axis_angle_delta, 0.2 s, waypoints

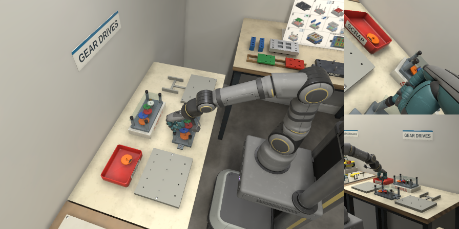R 483 76 79, 2 1 -100, 100 1 2, 0, tips 18 37 68, 15 37 103, 5 36 62. Base. Camera 316 587 791, 21 -62 -75, -95 -31 -1

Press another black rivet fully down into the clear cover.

position: -0.6 0.0 -1.0; rotation: -0.27 0.96 0.05 1.3; thumb: 0.0 0.0 0.0; index: -0.1 0.5 0.2; middle: 0.1 0.0 0.0
base: 0.0 0.0 0.0
